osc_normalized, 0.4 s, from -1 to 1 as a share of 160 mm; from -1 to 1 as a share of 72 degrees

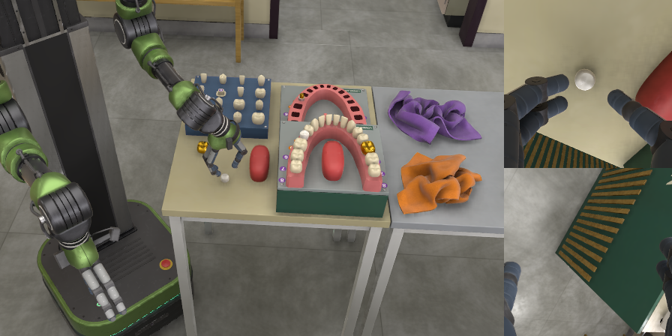R 618 -221 162, 53 0 -85, 85 0 53, 126, tips 0 -75 146, 12 74 147, -12 74 147. L 367 264 44, 0 1 -100, 25 97 1, 37, tips 0 28 146, 12 -26 146, -12 -27 147. Base. Camera 1276 -369 1153, -55 44 -71, 62 79 1

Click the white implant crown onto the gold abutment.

[0.000, 0.000, 0.000, 0.000, 0.000, 0.000, -1.00, 0.000, 0.000, 0.000, 0.000, 0.000, 0.000, 0.000, 0.000, 0.000, -0.001, 0.001, -0.030, -0.001, -0.003, 0.000, 0.42, 0.000, 0.000, 0.000, 0.000, 0.000, 0.000, 0.000, 0.000, 0.000, 0.000, 0.000, 0.000]
